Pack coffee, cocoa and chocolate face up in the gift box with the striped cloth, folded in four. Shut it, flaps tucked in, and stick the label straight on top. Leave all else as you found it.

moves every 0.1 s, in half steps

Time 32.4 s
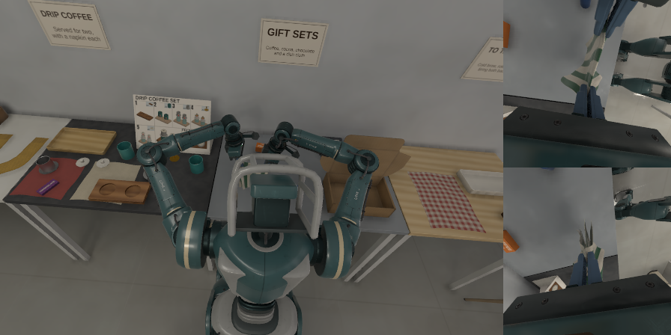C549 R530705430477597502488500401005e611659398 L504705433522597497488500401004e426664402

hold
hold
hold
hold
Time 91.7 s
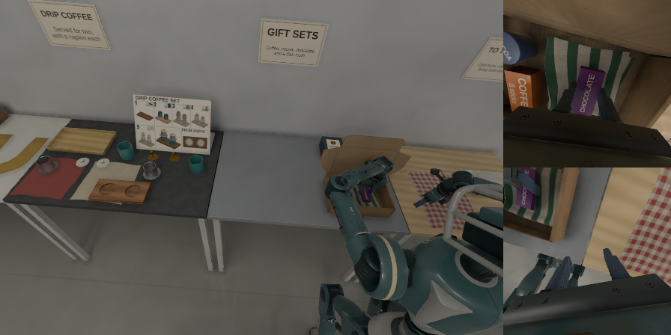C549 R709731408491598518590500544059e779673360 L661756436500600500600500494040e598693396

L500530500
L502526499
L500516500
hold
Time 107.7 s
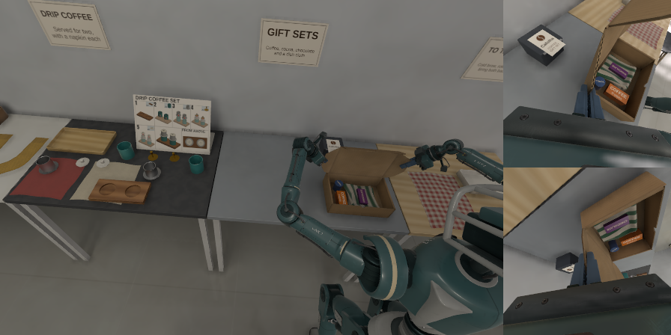C549 R696717450451584524457501410002e763669374 L604717455568568528537500407003e550703370

R489500483498542501500 L509500484500462500500
R487500485499542503500 L510500483500460500500
R485500486498542501500 L511500485497458499500
R484500487498542501500 L513500487497458499500
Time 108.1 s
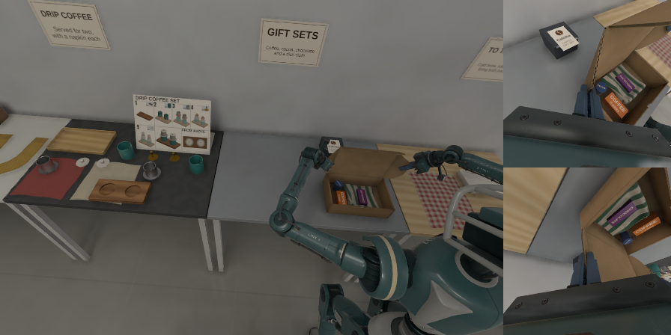C549 R694717447461584538431500428002e764661370 L606717451556568547564501423003e543702362

R485500489498542501500e477452494 L514500488499460498500
R483502490498542501500 L515500487499460498500
R482502491498542501500 L517500489497458499500
R480502492498540501500 L516502491497460499500
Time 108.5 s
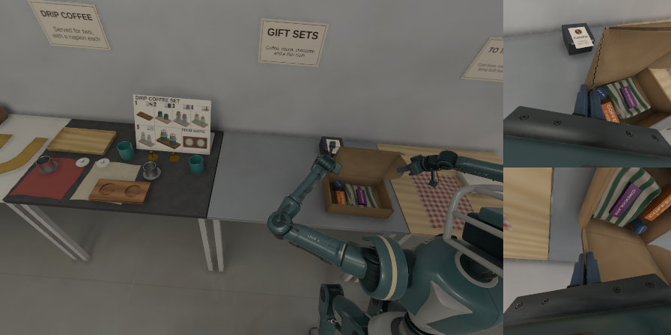C549 R691717445475584549411500454002e758651369 L609717448538568563585501448003e541701360

R481502494498540501500 L517502493497460499500
R479504495498542501500 L517502493499458498500
R479504495498542501500 L518502495500458500500
R478504496498542501500 L518500498500460500500
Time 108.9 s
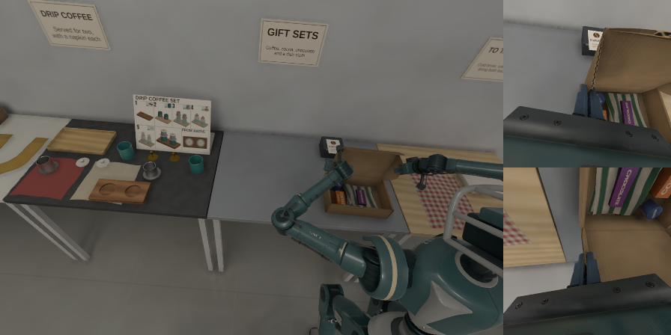C549 R687716443492583555401500485002e747644371 L613717447516567572597501477003e546704366

R479504497498540501500 L518500498499460498500
R483506497500536500500e444486510 L514502495501464497500
R487508495503530501500 L510506493504468499500
R490514485513520501500e475496505 L507510485514480500500e508510504
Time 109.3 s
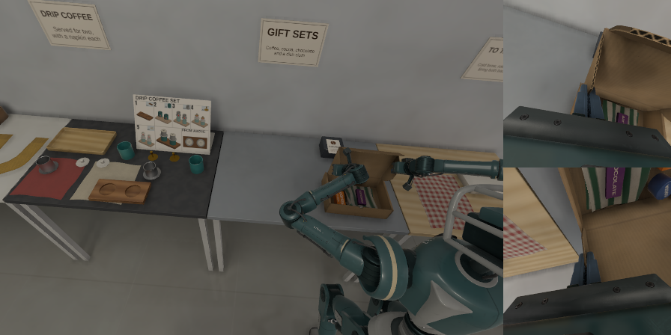C549 R684717443507581558401500512002e735640372 L616717445497566575600500505003e554706374

R493522476523508499500e493504505 L503516476526492499500
R496528469529500500500e508520512 L500522471532500497500
R499532470530498499500e507528517 L498524472533502499500
R500534471529498500500 L497526475533504502500
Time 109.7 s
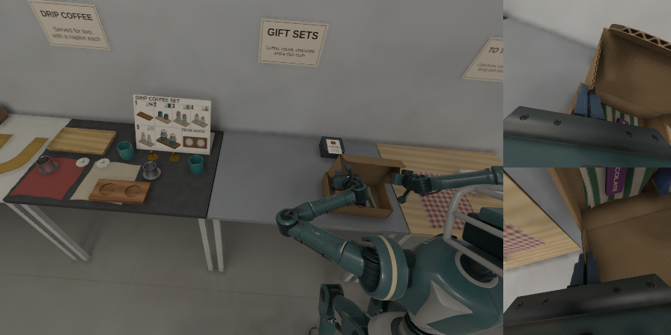C549 R683720436510564576401498514002e735642374 L616721439495545589600496507003e549711366

R502536474528496498500 L496528476533506502500
R503540476529494497500 L496530476532508505500
R504542478529492497500 L495532479532508505500
R502542482527492496500 L495532482532506505500
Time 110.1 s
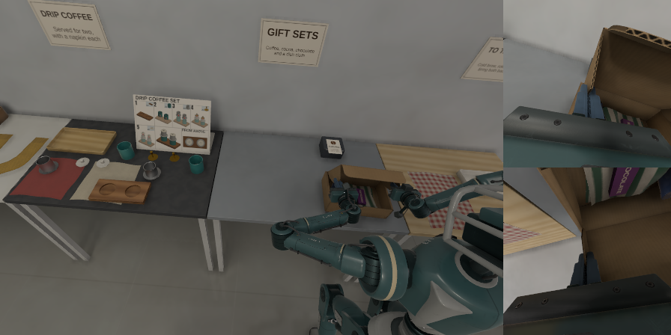C549 R683726431508540591400499509002e730649379 L615727434500519598600496501003e544717356

R501540484523494499500e488566532 L495530486528506505500
R502530492512496499500e503552522 L498518494515504504500
L500506500
hold
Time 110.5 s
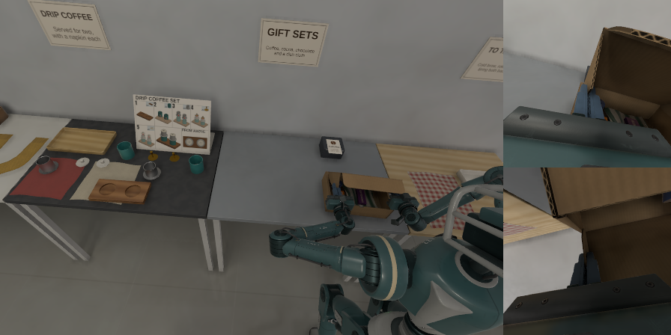C549 R683730428507526596400500507002e727658383 L615731431503504600600498497003e543719351

hold
L501502504496498501540
L499502503496498501540
L499502503498500501540
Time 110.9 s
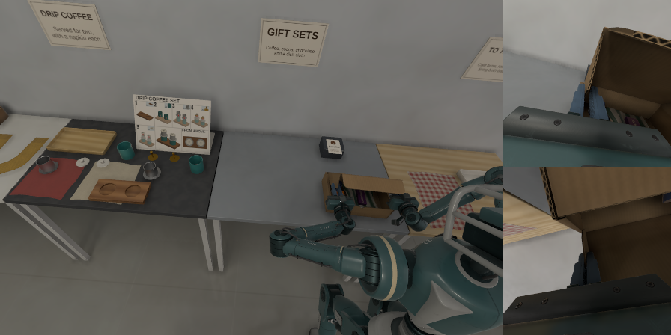C549 R683730428506526596400500506003e727658383 L615732431503505600600498497016e543720351

L499502498498500501540
L498514482498502501540
L492522467497506502500
R499508503 L471518469494514502500
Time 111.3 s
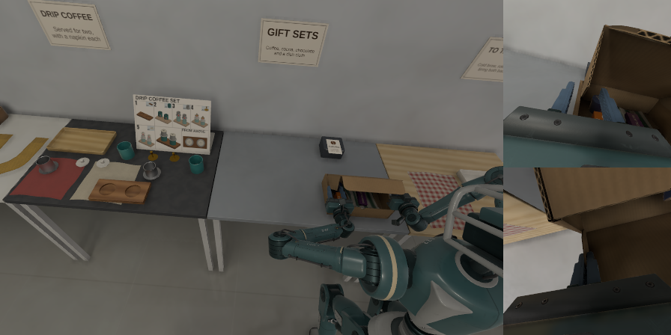C549 R683730428505527596400500506002e728658383 L614734427505506600600499495052e541719348

L448506480492520503500
L428488494491528504500
L419474502486532505500
L443472505481526508500
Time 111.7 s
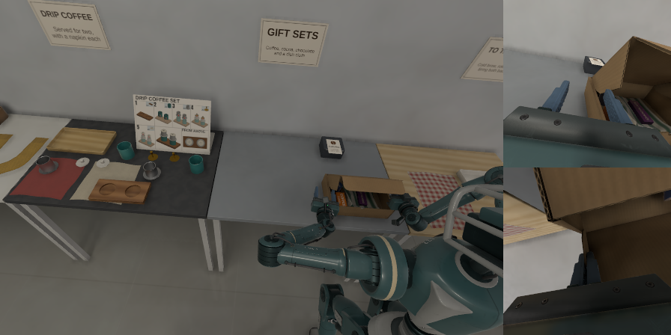C549 R683730428505527596400500506002e728658383 L600732424524514596597501475065e530695332

L479476505479520512500
L493478505480518514500
L495478503480518514500
L498478504482514512500
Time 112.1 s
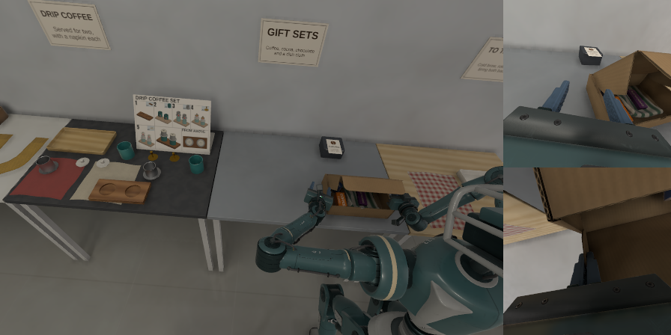C549 R683730428505527596400500506002e728658383 L596727425536532588592505461065e528684326

L501478504482512510500
L503482505484512509500
L503484505487510509500
L502482503485510510500
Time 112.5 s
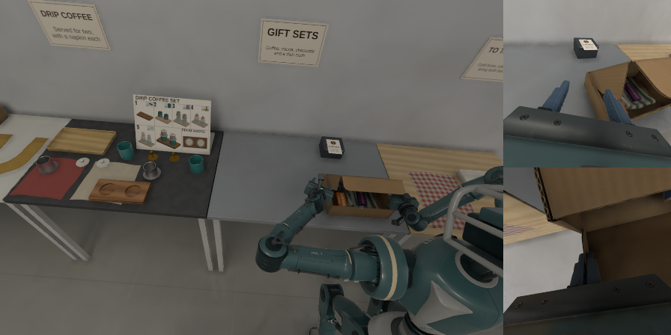C549 R683730428505527596400500506002e728658383 L596722426540544581588506453065e528681325

L502482503485512510500
L503480505483514511500
L505470504477518516500
L507460503469524519500
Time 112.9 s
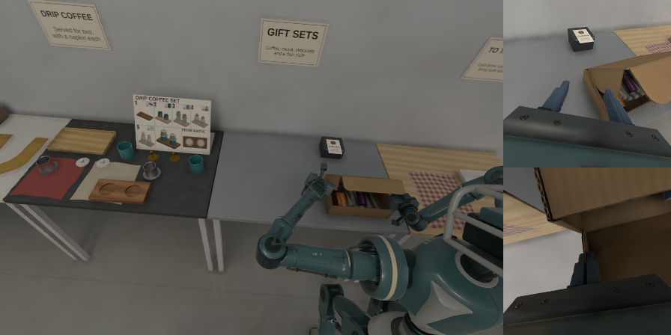C549 R683730428505527596400500506002e728658383 L597717427543558569582507443065e528685329

L508458502466528521500e522584585
L513458501464528522500e540566615
L518460502464530525500
L540464502471536532500
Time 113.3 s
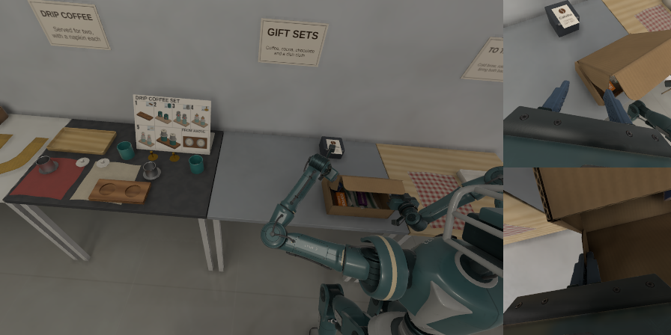C549 R683730428505527596400500506002e728658383 L599707427544580541566502425065e536699352

L567468503480544538500e583484632
L587474503485550542500e591458622
L595480501485550542500e588434600
L595488498486544536500e583424579
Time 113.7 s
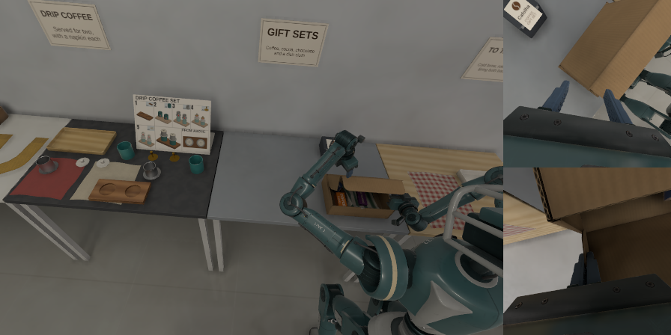C549 R683730428505527596400500506002e728658383 L617701427528595515534505406065e555691378

R501508502 L598494498489538530500e581424558
L601504496493532524500e583428547
L602510493495526521500e583432536
L601512492494524519500e590432528
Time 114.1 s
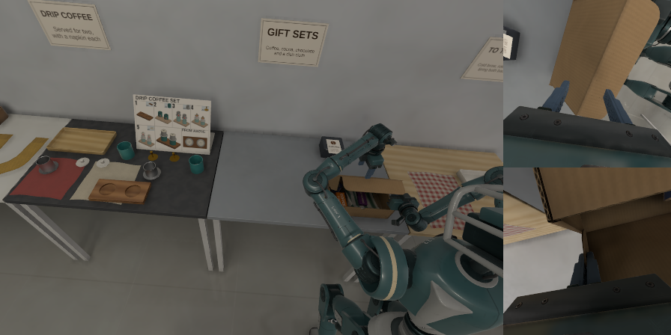C549 R683730428505527596400500506002e727658383 L639701426511599503508502400065e574675389

L599510493492524517500e598440523
L580516494495520513500e585468517
L560520495495516511500e566484511
L533528499497508507500e534492503
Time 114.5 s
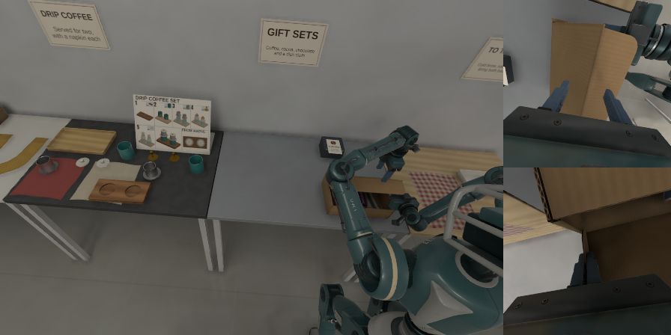C549 R683730428505527596400500505002e728658383 L657704425499600497492497400065e592666393

L513536501e508502502
L503526501
hold
L501502502
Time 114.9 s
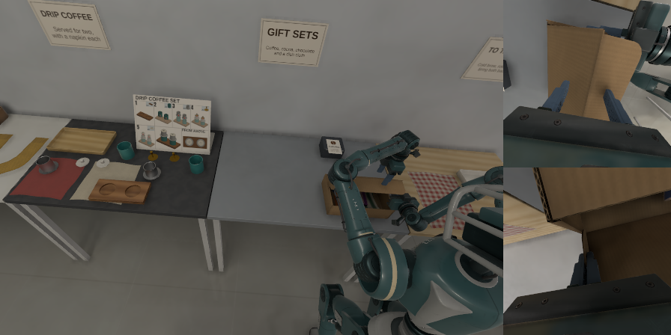C549 R683730428505527596400500506002e728658383 L659709424498600497491497400065e594666393

hold
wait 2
R500508500494500502540
R500508500494500502540
R499510498496500501540
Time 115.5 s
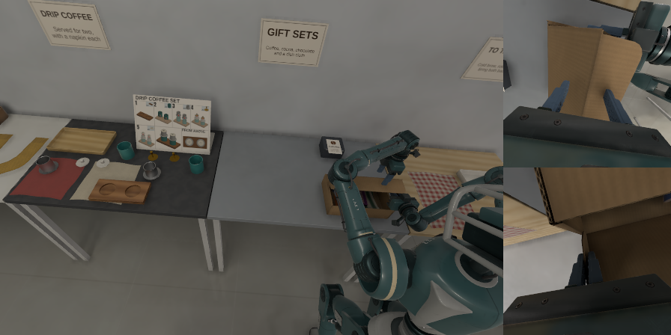C549 R683731428505529596400499505011e728658383 L659709425498600497491497400065e594667393

R499504496498500501540
R497510478498500501540
R497518461500502500540
R502520450497502499540
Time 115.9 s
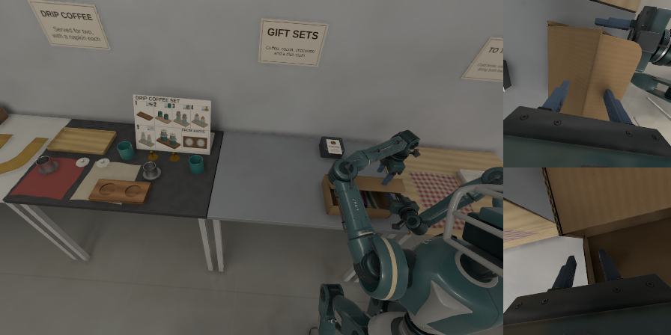C549 R683734423505529596400499506047e727661384 L659709425498600497491497400065e594667393

R515516451493502500540e499506503
R550500466483500500540e546468483
R584482484473500499540e616446457
R600472490467500501500e658442426
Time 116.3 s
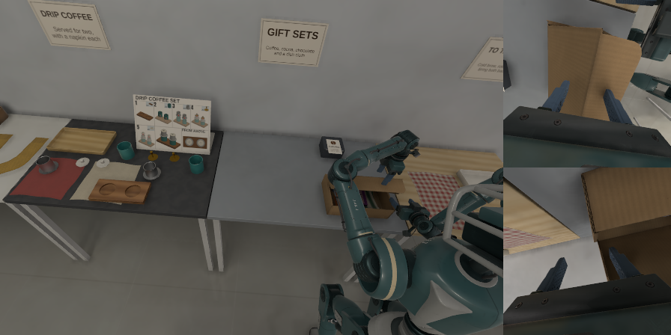C549 R693734416506541591400500506083e738656380 L659709425498600497491497400065e593666393

R602470493465498502500e663452398
R586476516462498502500e648480394 L500500500
R564482548460498501500e609506416
R533490580461500503500e548518467
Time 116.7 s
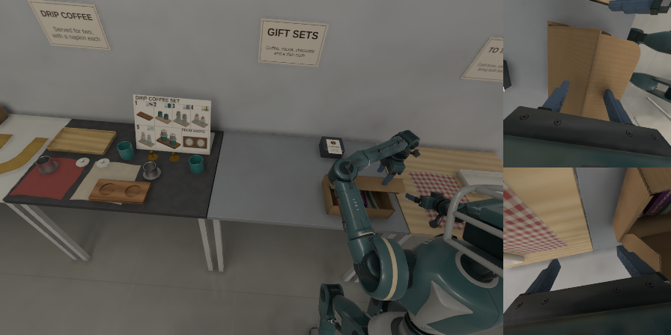C549 R712729419505566575400501505105e769651360 L659709424498600497491497400065e593667393

R507496599463500503500e503528515 L499504498
R496502607465500502500e482540544 L499510491500498500500
R492504605467498501500e463542556 L499518481499496498500
R480508598467498501500e439532563 L497524475501496497500
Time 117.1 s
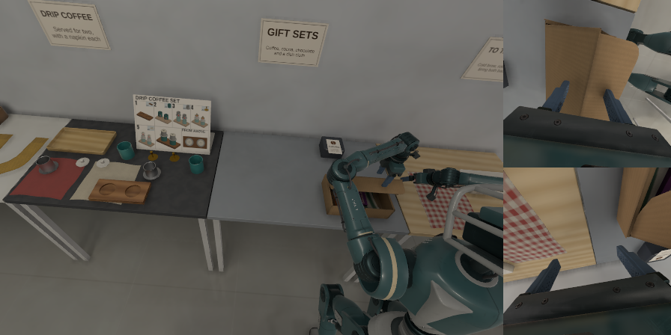C549 R713729442503584555400500505105e766658367 L659711422499600497493497400065e592667393

R462514589468498503500e418530568 L497526475501496497500
R431522566476496507500e412530563 L498526479
R406530543485496510500e414536554 L499528481
R393534532488496511500 L499528481498500501500
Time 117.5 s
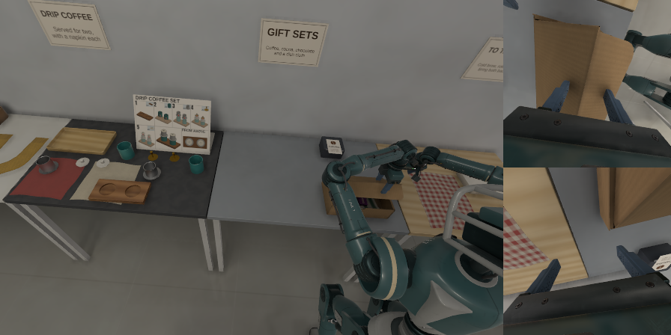C549 R699733457496593538400495504105e748665381 L658717418500600497495497400065e589670393

R393536527488496511500 L499526484
R399536523490496510500 L499518491
R413534518490496507500
R436536502489498505500
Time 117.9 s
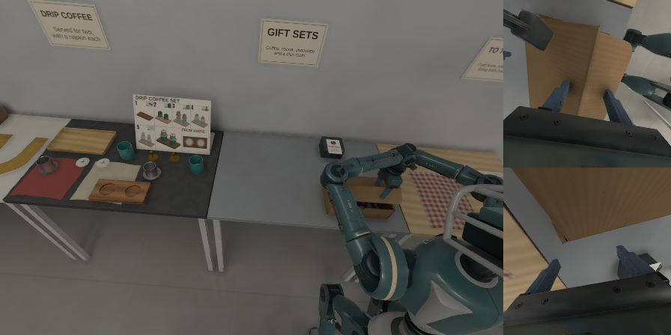C549 R677740463489595529401488501105e728676388 L658720415500600497495497400065e588672393

R459538487489500502500
R475540478491500501500
R481538476493500500500 L499504503
R491524487496500501500 L500514507512500499500
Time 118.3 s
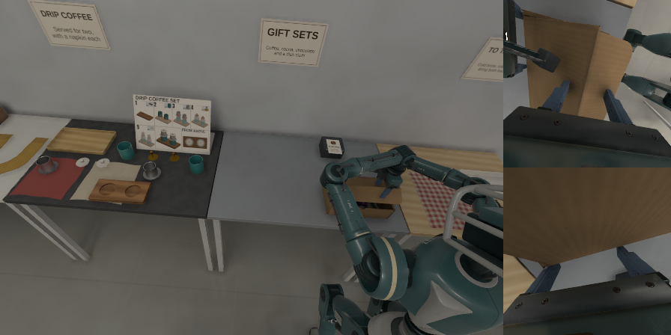C549 R670748459487597522401487502105e723681389 L658720415500600497495497400065e588672393

L499524513525500497500
R498504497 L501526516525500497500
L501528519519500499500
L502528521
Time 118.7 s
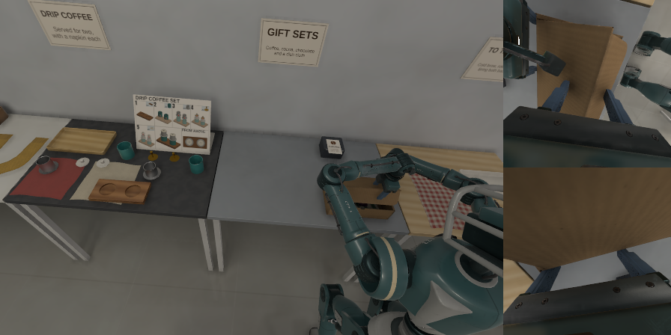C549 R670749458487597521401486502105e722682389 L658726418501599513494513401065e585673393

L501526519506500501500
L500516514
hold
hold
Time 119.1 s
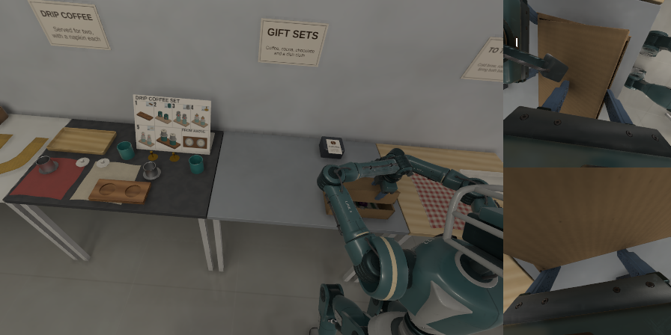C549 R670749458487597521401486502105e722682389 L659729420501599514494514401066e586675393

hold
L501506504504498499500
L499510503509498499500
L499514503512500499500
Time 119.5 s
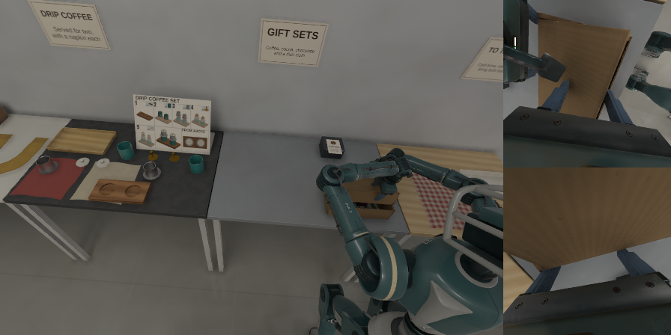C549 R670749458487597521401486502105e722682389 L658730420501598517495517402066e585675393

L499516506512500499500
L499514506512500499500
L501514504512500499500
L499516506512500499500
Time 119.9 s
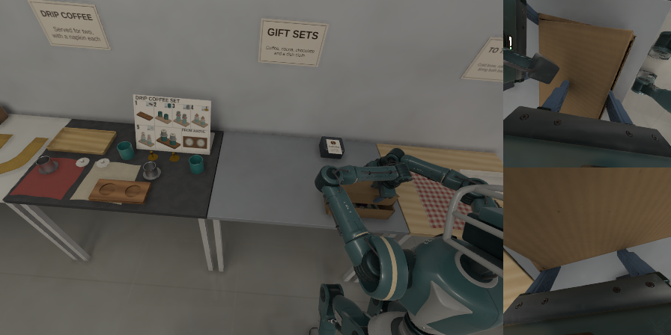C549 R670749458487597521401486502105e722682389 L659733419502597525494525403065e584676393

L499516506512498499500
L499514506512498499500
L501516504512500499500
L501516504512500499500
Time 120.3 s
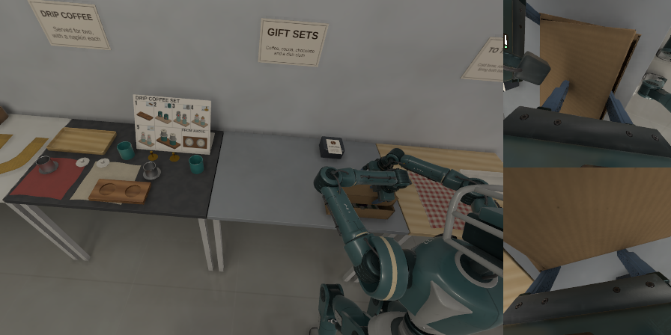C549 R670749458487597521401486502105e722682389 L658736419502595532495532405066e583677393

L499516506512500499500
L499512506509498499500
hold
hold
hold
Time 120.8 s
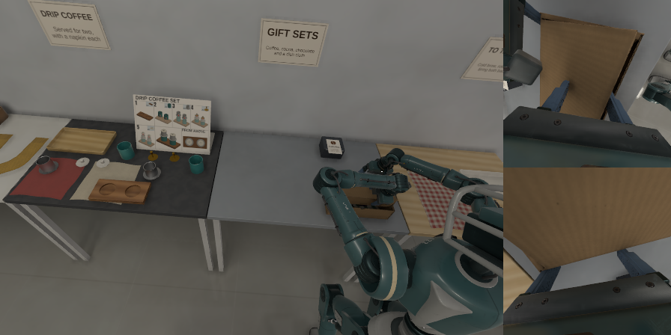C549 R670749458487597521401486502105e722682389 L658737419502593536495537407065e583678393

L494506495487500502512
R499500498 L490508485472502502500
R494490499 L490512485466500504500
R494476499500502500500 L492514488463500503500
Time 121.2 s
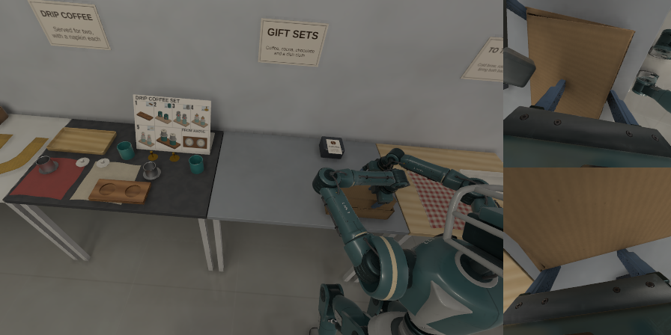C549 R670749458487597521401486502105e722681389 L657738417501598522494522403078e583679393

R507462500500502500500 L495514489463500503500
R522456500 L497512492463500503500
R539452493498500497500 L499514496465500502500
R550450485497502492500 L499514498470500501500
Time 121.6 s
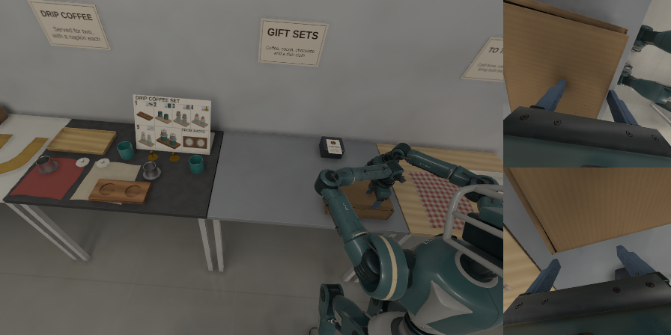C549 R674739457488597521401487503105e727675388 L657741415500600496493496400077e586683394

R562450477497502488500 L499514498479500502500
R568454473497502485500 L499516498487500502500
R562462474495502486500 L500512500
R549470479495504489500
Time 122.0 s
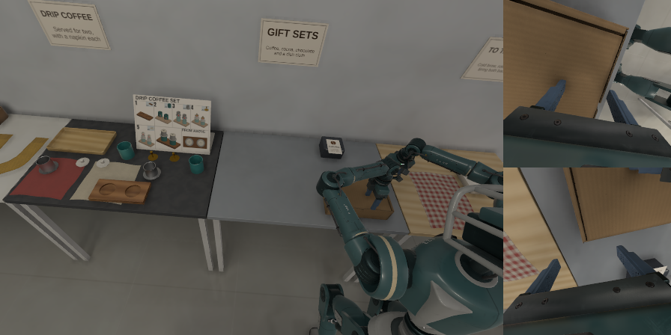C549 R687729452498598519400497505105e737667385 L657743415499599486493486401077e588685395

R525484488497502492500
R507496495
hold
hold
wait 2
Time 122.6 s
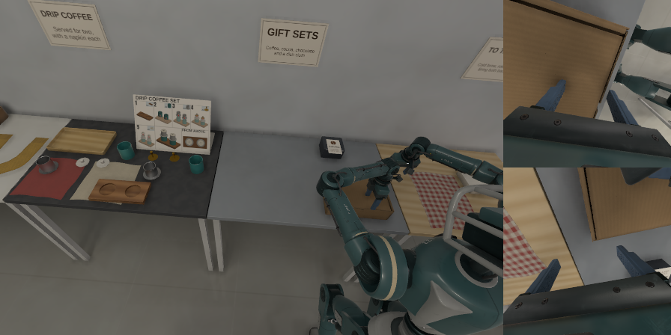C549 R691727450501598518400500506105e738665384 L657743415499599486493486401077e588685395

L499506498
L499508498
hold
L499510498
hold
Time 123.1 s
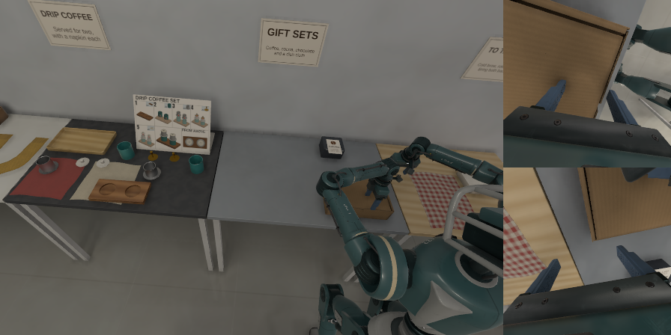C549 R691727450501598518400500506105e738665384 L657743415499599487493487401077e588685394

L499510498
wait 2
R516502484500488500500 L499492498
R532502466497474499500e550486481 L499472498
R544500451497464499500 L502452499
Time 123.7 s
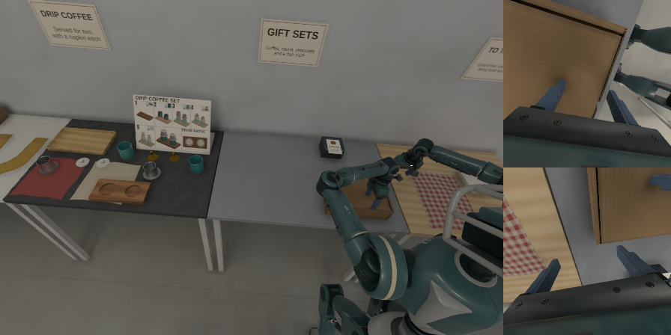C549 R694727447500599517400500497105e744663382 L657741415499599486493485401077e588684394

R551502441496458498500 L500442500
R556502437496454498500 L500450500
R557504434496452498500 L500462500
R557504434496452498500 L502480499
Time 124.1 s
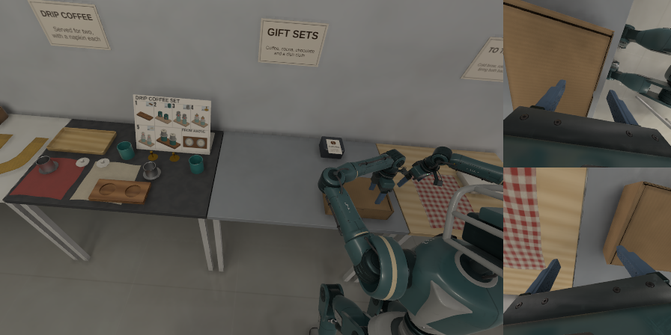C549 R706728433496599514407501463105e761663373 L657730415499599485493485401077e588680394

R557502434496452498500 L500494500
R557502434495454496500
R557504434495454496500
R557502434496452498500
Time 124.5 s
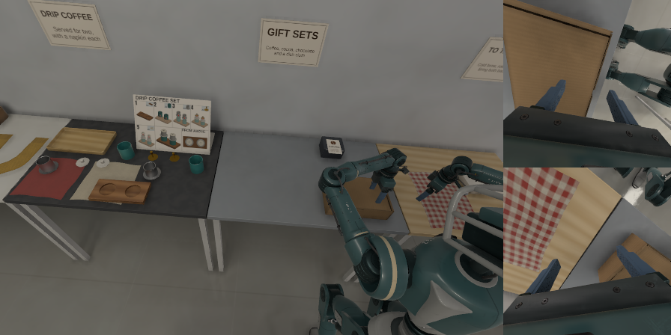C549 R719728418494599509427502432105e776665361 L657730415499599485493485401077e588679394

R558502436496452498500
R556502437496454498500e544510441
R551504441496458498500
R542504452496466498500
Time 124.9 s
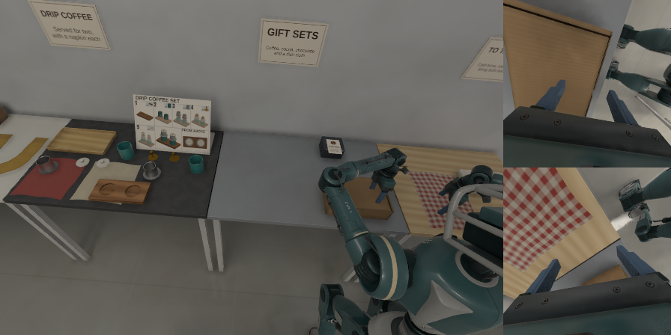C549 R731729405493600505454501411105e786668347 L657729415499599485493485401077e588679394

R531502464496474498500
R515500483499486498500
hold
hold
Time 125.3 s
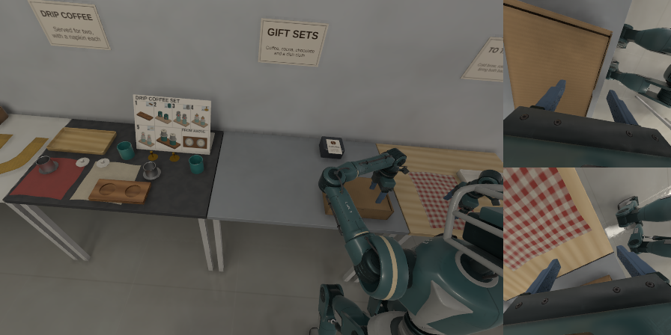C549 R735729400493600503466500406105e789670342 L657730415499599485493485401077e588679394

hold
hold
B501501505
B506506518
